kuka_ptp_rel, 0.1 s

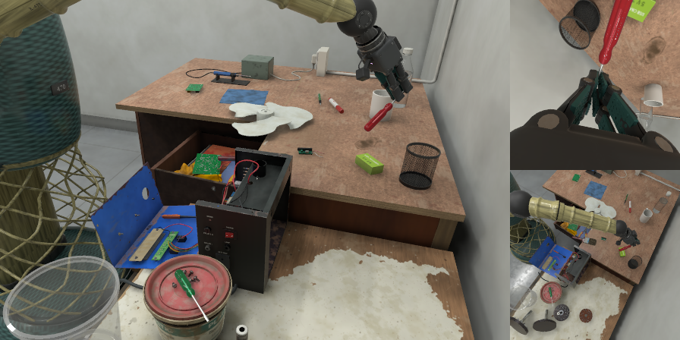R joints 119 -11 24 50 -14 -30 -13, 1075 175 340, 56 32 -76, -60 79 -11, 4. Torso joints 514. Camera 972 -818 639, -23 83 -50, 96 27 2

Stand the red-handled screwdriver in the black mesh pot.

PTP_REL {A1 -0.43, A2 0.57, A3 0.23, A4 0.42, A5 3.31, A6 4.56, A7 -2.89}
GRIP(0.0)
